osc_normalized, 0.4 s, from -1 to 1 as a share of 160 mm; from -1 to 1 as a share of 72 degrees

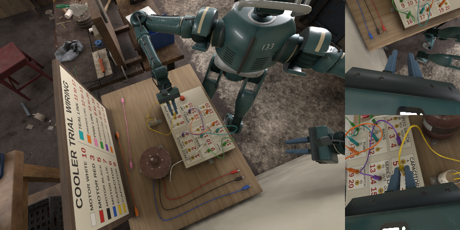R 401 -230 861, 49 50 -71, 71 -70 -1, 12. L 419 262 980, 9 -51 -85, -98 -19 0, 25. Base. Camera 698 -46 1598, -35 -23 -91, -40 91 -8

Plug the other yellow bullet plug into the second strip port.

[-0.006, -0.001, -0.026, 0.000, -0.004, 0.006, 0.99, 0.000, 0.000, 0.000, 0.000, 0.000, 0.000, 0.54, 0.000, 0.000, 0.000]
